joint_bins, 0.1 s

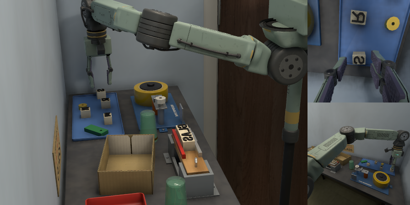R joints 2 109 97 76 70 88 -166, 682 -391 72, 0 0 -100, 100 0 0, 46. Torso joints 587. Base. Camera 881 1225 649, -21 -90 -38, -97 24 -4

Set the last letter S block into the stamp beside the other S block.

128 126 129 129 129 126 127 98 128 128 128 128
